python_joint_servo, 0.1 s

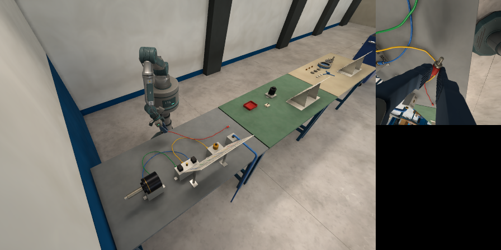R joints 35 45 116 -125 -31 25, 481 -192 135, 24 34 -91, -92 38 -10, 14. Torso joints 369. Base. Camera 1396 -538 1196, -59 36 -72, 51 86 2
arm.servo_j([0.615, 0.787, 2.022, -2.185, -0.533, 0.439])
arm.gripper.move(0.014)
torso.move(0.369)
base.move(0.000, 0.000, 0.000)

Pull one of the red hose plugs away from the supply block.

arm.servo_j([0.677, 0.915, 1.900, -2.334, -0.570, 0.440])
arm.gripper.move(0.000)
